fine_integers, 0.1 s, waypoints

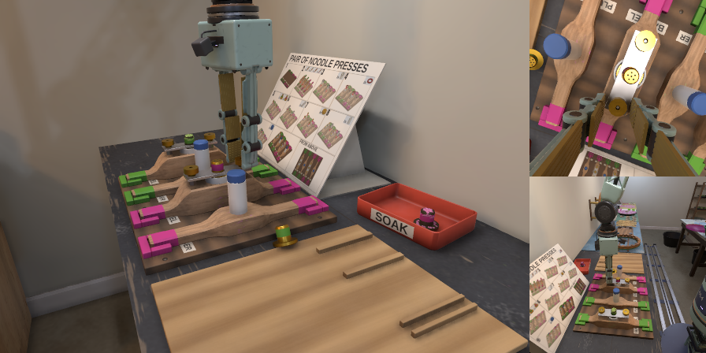R 649 -34 98, 0 0 -100, -23 97 0, 40. Camera 398 -697 329, 38 85 -37, 90 -42 -3
64944,-3405,9811,3669,-31179,5,4033

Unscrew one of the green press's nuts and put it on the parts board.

64892,-1171,13691,3844,-31175,5,4035
